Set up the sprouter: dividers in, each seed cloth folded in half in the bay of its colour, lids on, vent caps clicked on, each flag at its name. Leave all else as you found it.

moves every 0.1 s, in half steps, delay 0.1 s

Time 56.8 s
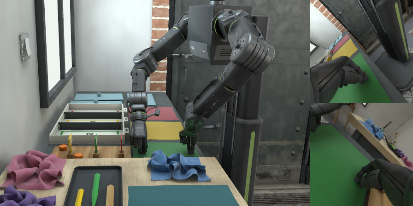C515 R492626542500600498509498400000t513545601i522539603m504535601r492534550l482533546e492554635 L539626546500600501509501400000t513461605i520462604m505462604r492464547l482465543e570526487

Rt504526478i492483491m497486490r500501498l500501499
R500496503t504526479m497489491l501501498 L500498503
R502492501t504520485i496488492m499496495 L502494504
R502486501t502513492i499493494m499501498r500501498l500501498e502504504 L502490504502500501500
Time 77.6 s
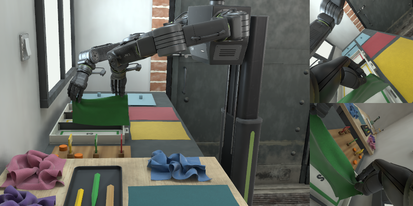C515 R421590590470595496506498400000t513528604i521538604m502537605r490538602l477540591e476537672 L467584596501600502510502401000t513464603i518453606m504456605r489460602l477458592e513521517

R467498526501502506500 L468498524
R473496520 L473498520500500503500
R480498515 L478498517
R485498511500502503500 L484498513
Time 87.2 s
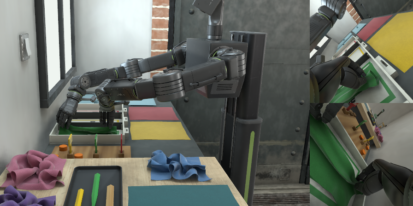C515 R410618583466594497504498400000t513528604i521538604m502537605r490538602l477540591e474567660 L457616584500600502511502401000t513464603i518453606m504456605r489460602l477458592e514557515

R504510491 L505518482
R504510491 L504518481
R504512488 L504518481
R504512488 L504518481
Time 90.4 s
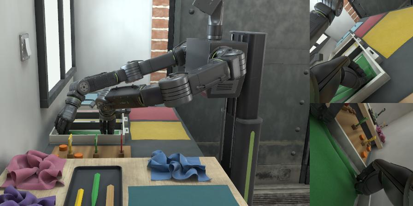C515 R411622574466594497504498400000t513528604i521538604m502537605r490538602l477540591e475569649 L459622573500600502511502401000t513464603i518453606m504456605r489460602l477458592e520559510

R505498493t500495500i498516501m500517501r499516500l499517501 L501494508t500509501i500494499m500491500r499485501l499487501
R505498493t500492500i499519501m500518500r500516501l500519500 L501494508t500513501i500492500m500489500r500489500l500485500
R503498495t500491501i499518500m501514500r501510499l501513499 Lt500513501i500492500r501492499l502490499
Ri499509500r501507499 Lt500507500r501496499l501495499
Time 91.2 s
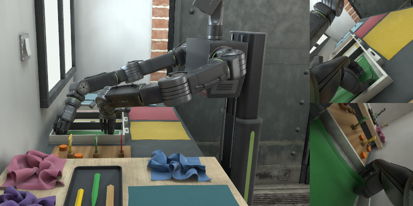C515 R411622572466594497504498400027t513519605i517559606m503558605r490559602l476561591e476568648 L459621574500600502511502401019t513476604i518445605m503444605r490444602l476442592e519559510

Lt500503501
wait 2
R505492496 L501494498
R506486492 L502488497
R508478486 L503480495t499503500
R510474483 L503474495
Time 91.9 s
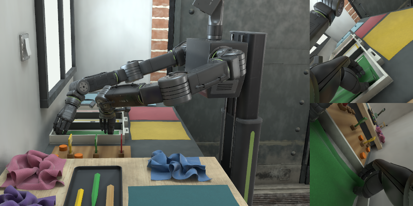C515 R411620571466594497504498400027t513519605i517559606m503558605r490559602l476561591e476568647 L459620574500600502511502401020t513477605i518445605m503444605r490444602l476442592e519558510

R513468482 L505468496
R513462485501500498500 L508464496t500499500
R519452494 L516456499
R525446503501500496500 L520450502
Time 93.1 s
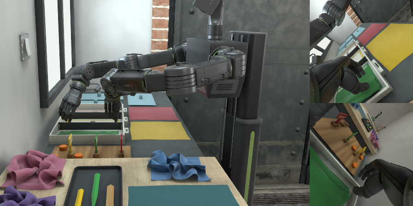C515 R418604570469595497504498400027t513519605i517559606m503558605r490559602l476561591e472560654 L464604574500600502511502401021t512477605i518445605m503444605r490444602l476442592e523550505

hold
R501504506t500496500i500504500m500505500r500504500l500505500
R499512509
R495526514497498500500
R492536519496496499500
R490546525496496499500
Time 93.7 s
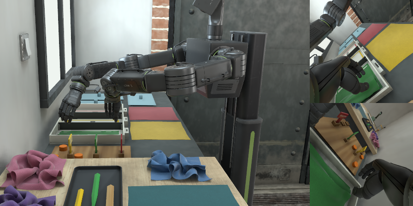C515 R418606571469595497505498400034t513516605i517563606m503563605r490563602l476565591e473561655 L464604574500600502511502401021t512477605i518445605m503444605r490444602l476442592e523550505

R489550526494496501500
R489554526494498501500
R491552523496498499500
R493544517496498499500
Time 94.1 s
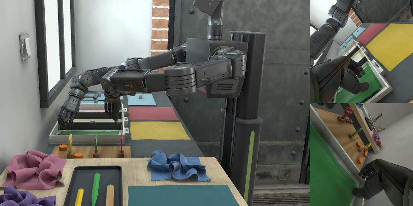C515 R416614575469595493507495400035t513516605i517563606m503563605r490563602l476566591e474567656 L464604574500600502511502401021t512477605i518445605m503444605r490444602l476442592e523550505

R497536510
R501528506
R503522502
R502518501
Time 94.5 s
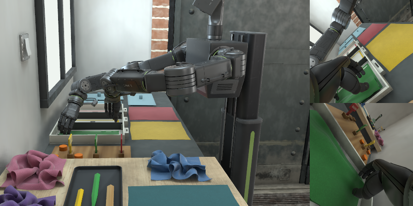C515 R414621577470595491508493401035t513516605i517563606m503563605r490563602l476566591e475571656 L464604574500600502511502401021t512477605i518445605m503444605r490444602l476442592e523550505

R502516501
hold
hold
hold
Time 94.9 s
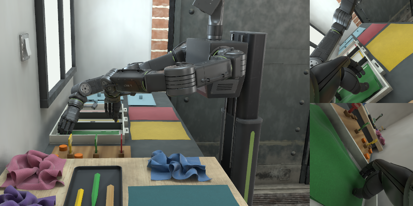C515 R414624576470595491508493401035t513516605i517563606m503563605r490563602l476566591e476572654 L464604574500600502511502401021t512477605i518445605m503444605r490444602l476442592e523550505

hold
R503502500t501495500i500505500m500504500r500505500l501504500
Rt501488500i500510500m500510500r500510500l500510500
R504500498t501483500i500512500m500512500r500512500l501509500
R503500500t501482499
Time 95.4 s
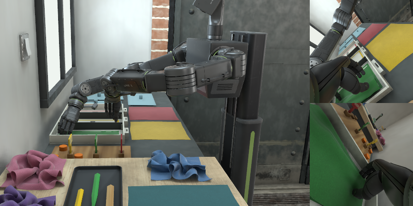C515 R415624576470595491508493401041t512514604i517567606m503567605r490568602l477571592e476572654 L464604574500600502511502401021t512477605i518445605m503444605r490444602l476442592e523550505

R503500500t502485499l500502499
R503500500t502490499
R503500500t502493499
R503500500t502497499
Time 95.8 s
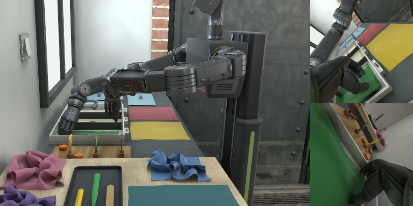C515 R415624576470595491508493401065t512498604i517576606m503576605r490576602l477575592e476572654 L464604574500600502511502401021t512477605i518445605m503444605r490444602l476442592e523550505

R503500500
R504500498t502501500
Rt502503501
Rt502504501
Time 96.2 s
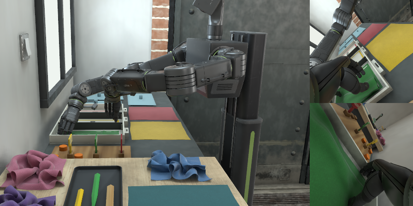C515 R415624575470595491508493401067t512496603i517576606m503575605r490576602l477574592e476572653 L464604574500600502511502401021t512477605i518445605m503444605r490444602l476442592e523550505

Rt503505501
Rt503506501
Rt503507501
hold
R503496500t502508500
R503490500t502508500m501502499l500503499
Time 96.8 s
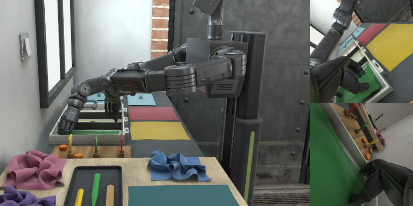C515 R415624575470595491508494401064t513499604i517576606m503575605r490576602l477575592e476572653 L464604574500600502511502401021t512477605i518445605m503444605r490444602l476442592e523550505

R502480501t502507500
R503468502
R507460505t499498500m500503500
R510454507t498497500e489476519
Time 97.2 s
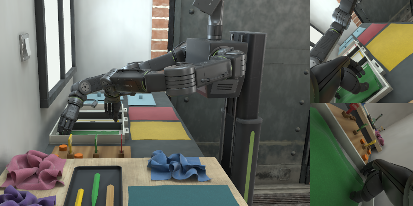C515 R415621575470595491508493401057t514507604i517576606m504576605r490576602l477577591e475571654 L464604574500600502511502401021t512477605i518445605m503444605r490444602l476442592e523550505

R515452510501500498500t498496500m499500500
R522450513502502497500
R528450515505502496500m500499500
R530454516505502496500
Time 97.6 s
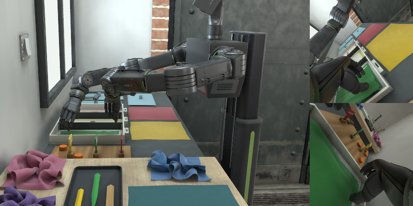C515 R417613577470595492507494400061t513503604i517576606m503577605r490576602l477577591e474567659 L464604574500600502511502401021t512477605i518445605m503444605r490444602l476442592e523550505

R525460513505500496500
R519470511
R514480505
R507490505501500498500
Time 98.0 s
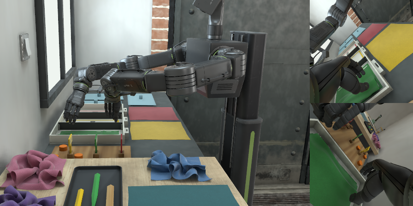C515 R421607579472596495507497400061t512503604i517576606m504576605r490576602l477577591e473563664 L464604574500600502511502401021t512477605i518445605m503444605r490444602l476442592e523550505

hold
R503498502
hold
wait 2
R502492501 L502492501
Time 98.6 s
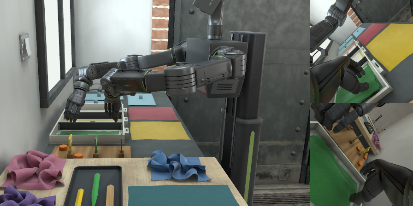C515 R421606579473596495507497400061t512503604i517576606m504576605r490576602l477577591e472563665 L464604574500600502511502401021t512477605i518445605m503444605r490444602l476442592e523550505

R502480501e499480494 L502480501e498482503
R502464501e501464496 L502464501e498466503
R503448502e501448496 L503448502e498448503
R504436501e500440497 L503436502e498442503
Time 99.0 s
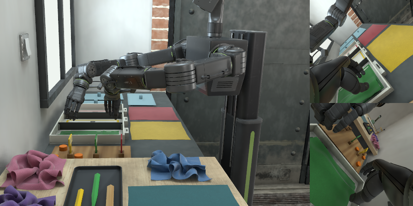C515 R421603579473596495507497400061t512503604i517576606m504576605r490576602l477577591e472560665 L464600574500600502511502401021t512477605i518445605m503444605r490444602l476442592e523547505

R503428500e498438496 L503428502e499438502
R502436501e498444496 L502436501e499446502
R502444501e501450496 L502446501e499452502
R502446501e501450496 L502448501e498452503
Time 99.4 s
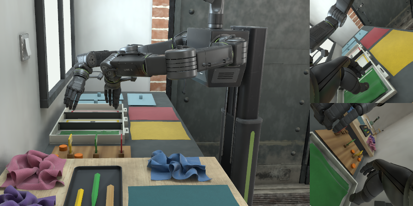C515 R421592579473596495507497400061t512503604i517576606m504576605r490576602l477577591e472550665 L464589574500600502511502401021t512477605i518445605m503444605r490444602l476442592e523537505

R503448500e501450496 L502448501e498450503
R504450501e501452496 L502450501e498452503
R503448502e501450496 L503448500e498450503
R503444502e501448496 L502446501e498448503
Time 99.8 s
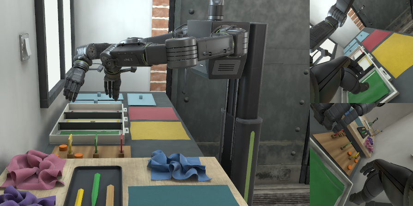C515 R421583579473596495507497400061t512503604i517576606m504576605r490576602l477577591e472542665 L464581574500600502511502401021t512477605i518445605m503444605r490444602l476442592e523528505

R502442501e501444496 L502442501e498446503
R502444501e501446496 L503444502e498446503
R502446501e501448496 L503446502e498448503
R503454502e501452496 L503454500e498452503
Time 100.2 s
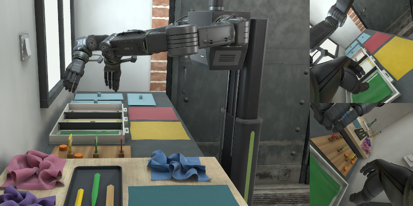C515 R421574579473596495507497400061t512503604i517576606m504576605r490576602l477577591e472532665 L464572574500600502511502401021t512477605i518445605m503444605r490444602l476442592e523519505

R504466501e502462494 L502466501e498462503
Re502478494
hold
R502498501
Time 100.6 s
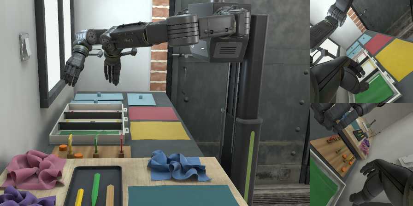C515 R421569579473596495507497400061t512503604i517576606m504576605r490576602l477577591e472525665 L464566574500600502511502401021t512477605i518445605m503444605r490444602l476442592e523512505

hold
hold
hold
R508500506t500496500i500504499m500504500r500504500l500504498 L511502505t500504500i500496500m500496500r500496500l501496500
R515502510500500497500t500494500i500506499m500506500r500506500l499505498 L517504510t500509500i500490500m500490500r500490500l501490500
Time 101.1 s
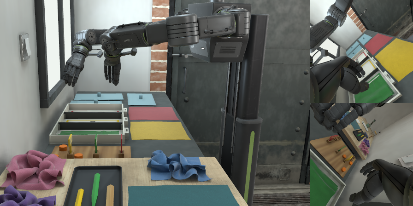C515 R421569579473596495507497400061t512503604i517576606m504576605r490576602l477577591e472525665 L464566574500600502511502401021t512477605i518445605m503444605r490444602l476442592e523512505

R527508517 L532510518t500514500i500485500m500486500r500488500l500486500
R538512522501500496500i500503500 L543514526t500517500i500483500m500483500r500486501l500486499
R550518530500500493500l500502499 L556522535t500518500i500483500m500483500r500484500l500487498
R559522537501500491500 L569528541r500487500
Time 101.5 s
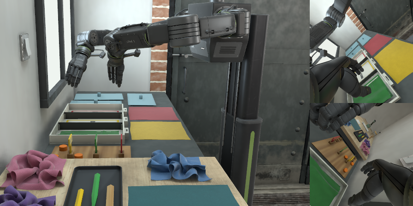C515 R425570581474596495506497400072t512497604i517582605m504582605r490582602l476581589e473526669 L468568576500600502511502401048t512491605i518430606m503430605r490431602l477428592e524512504

R571526545501498488500 L581532548r500492499e506502495
R579530548501498488500e515512562 L591536555l500497499
R585534550502498487500 L596538558
R586536551502498487500 L598542559l500498499
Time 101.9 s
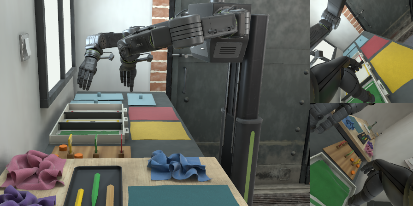C515 R435575588479598495507497400073t512497604i517582605m504582605r490582602l477581589e475529679 L480574583500600501511501401072t512503605i518419605m503418605r490419602l477420590e525513503

R586538551502498487500 L598544559500502500500
R587542550502498487500 L598546559
R587544547504498488500 L596548558
R588548545504498488500 L594550557
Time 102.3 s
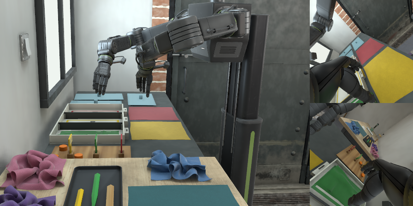C515 R450581596486599496507497400073t512497604i517582605m504582605r490582602l477581589e479531689 L496581593499600501511501401073t512503605i518419605m503418605r490418602l477419589e524516504

R588554542501498488500 L593554556
R587558540501500488500 L591558555502502501500
R588560538501500488500e531520536 L591562555
R588564535503498490500e529520532 L588564555
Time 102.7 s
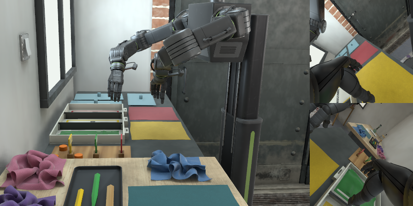C515 R464590603492600497508498400073t512497604i517582605m504582605r490582602l477581589e485535698 L512590603500600501510501401073t512503605i518419605m503418605r490418602l477419589e523527508

R585568533503498490500 L583568552500502500500
R578570528501498491500 L576570549
R564574523500498493500 L561574538
R549576517 L546578528
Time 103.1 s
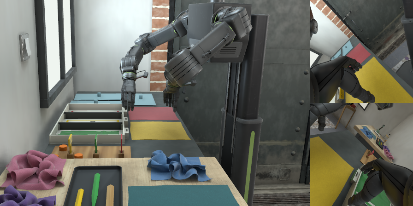C515 R478601609498600498508498400073t512497604i517582605m504582605r490582602l477581589e490539703 L526602612500600501509501400073t512503605i518419605m503418605r490418602l477419589e526543515

R531576512 L530576516
R517574504501500498500 L517574507
R509568501 L509566501
R504560498 L504560501
